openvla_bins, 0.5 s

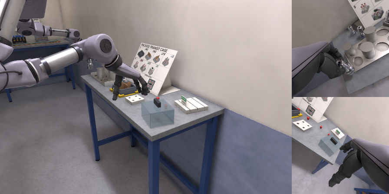R -67 -11 800, 1 92 40, 83 -23 50, 96, tips 15 -12 123, 26 105 124, 5 106 125, -16 106 122, -40 102 103. L -442 -296 1605, 0 92 40, -84 22 -50, 21, tips 14 -30 124, 22 -66 125, 5 -66 125, -12 -42 56, -28 -39 52. Base. Camera 501, -1 -92 -40

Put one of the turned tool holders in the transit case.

128 128 128 128 128 128 255 128 128 128 128 128 128 128 128 128 128 128 128 128 128 128 156 132 43 129 128 128 17 128 128 128 128 128 128 128 128 128 128 127 128 128 127 127 128 128 128
